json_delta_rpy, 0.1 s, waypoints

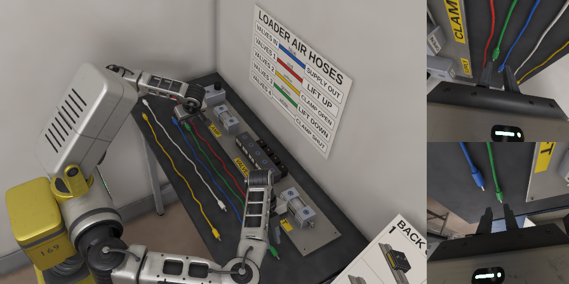R 483 -282 923, -2 -44 -90, 100 -4 0, 25. L 499 306 926, 1 44 -90, -100 -2 -2, 25. Base. Camera 64 -690 1947, 33 60 -73, 87 -49 -1

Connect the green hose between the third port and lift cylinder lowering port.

{"right": {"position": {"x": 7.8, "y": -3.6, "z": -7.5}, "rotation": {"roll": -3.3, "pitch": 0.2, "yaw": 0.5}}, "left": {"position": {"x": 9.5, "y": 6.3, "z": -11.1}, "rotation": {"roll": 3.4, "pitch": 1.0, "yaw": -2.5}}}
